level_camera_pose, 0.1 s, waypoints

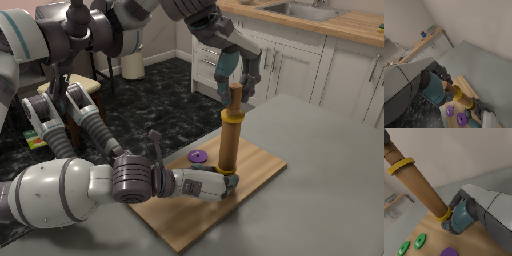R 91 528 589, 48 46 74, 84 0 -54, 11, tips 24 36 153, 25 79 155, 9 56 79. L 96 302 596, 0 100 2, -80 1 -61, 19, tips 21 -38 153, 34 -78 155, 8 -77 153. Camera 1411, 1 55 84, 100 -2 0
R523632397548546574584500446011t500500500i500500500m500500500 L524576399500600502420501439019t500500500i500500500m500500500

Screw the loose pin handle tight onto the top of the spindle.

R523632397548546574584499446000t506530489i504469488 L524576399500600501400500505005t503470489i497518494m500512495
